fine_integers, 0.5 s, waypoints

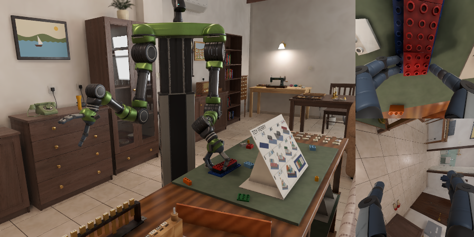R 467 -593 1055, 61 -60 -52, 36 -38 85, 126, tips 0 -75 146, 12 74 147, -12 74 147. L 532 91 837, 12 10 -99, 79 60 15, 57, tips 0 37 136, 12 -36 136, -12 -36 136. Base. Camera 1687 -310 1350, -96 17 -20, 18 98 -3
46714,-59309,105549,19975,8234,4762,12610,0,-7487,14558,1151,7368,14672,-1151,7367,14672,53233,9098,83662,13676,27470,2171,5652,0,3734,13552,1152,-3626,13642,-1152,-3630,13611,0,0,0

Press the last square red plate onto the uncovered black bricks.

46713,-59307,105516,19968,8229,4769,12610,0,-7483,14560,1152,7360,14675,-1151,7360,14675,52767,9907,86496,14018,28169,13,3113,0,2424,12953,1152,-2212,13044,-1151,-2213,13062,5,3,0
